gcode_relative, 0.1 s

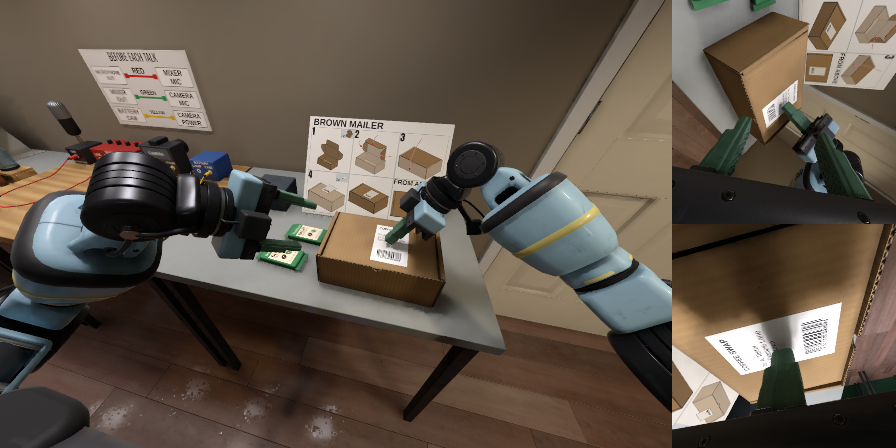R 608 -11 111, 0 51 -86, -100 1 1, 0. L 494 149 205, 61 -57 -55, 52 -24 82, 66. Base. Camera 226 20 445, 75 19 -63, 24 -97 0

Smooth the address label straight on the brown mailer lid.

T1 G91 G1 X-0.3 Y-0.2 Z-3.1
T2 G91 G1 X-1.1 Y7.1 Z2.9 A0.7 B-0.5 C0.5 S65.8
